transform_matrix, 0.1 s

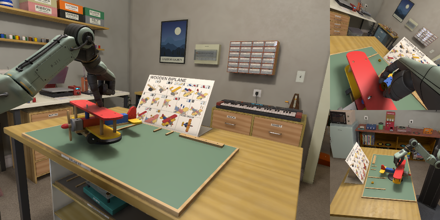R 346 -352 171, 1 0 -100, 74 -67 1, 0, tips 4 44 148, 35 69 149, 8 54 85, -14 50 75. Base. Camera -495 -254 332, 89 -41 -22, -40 -91 5
matrix: 0.673 0.739 0.014 0.346 0.739 -0.673 0.000 -0.352 0.009 0.010 -1.000 0.171; gripper: 0.000; thumb: 0.004 0.044 0.148; index: 0.035 0.069 0.149; middle: 0.008 0.054 0.085; ring: -0.014 0.050 0.075
base: 0.000 0.000 0.000

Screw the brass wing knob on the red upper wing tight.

matrix: 0.673 0.739 0.014 0.347 0.739 -0.674 0.000 -0.352 0.009 0.010 -1.000 0.171; thumb: 0.012 0.048 0.148; index: 0.032 0.065 0.148; ring: -0.014 0.050 0.074
